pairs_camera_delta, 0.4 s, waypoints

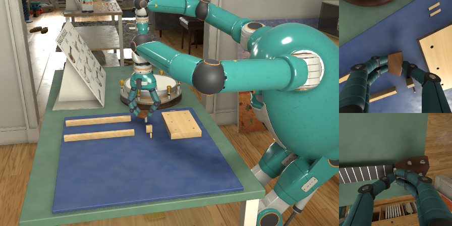R -128 -296 1804, -1 86 51, -16 -51 85, 0, tips 0 -9 145, 12 9 146, -12 8 146. L -88 -3 1291, -1 91 41, 95 14 -29, 26, tips 0 21 145, 12 -22 146, -12 -22 146. Base. Camera 568, 0 -91 -41

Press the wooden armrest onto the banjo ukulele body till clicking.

R: position x=+0 y=+0 z=+0 grip=+1 thumb thumb_x=+0 thumb_y=+13 thumb_z=-7 index index_x=+0 index_y=-9 index_z=-4 middle middle_x=+0 middle_y=-10 middle_z=-4 | L: position x=+1 y=-20 z=-9 grip=-15 thumb thumb_x=+0 thumb_y=-31 thumb_z=-17 index index_x=+0 index_y=+24 index_z=-10 middle middle_x=+0 middle_y=+24 middle_z=-10
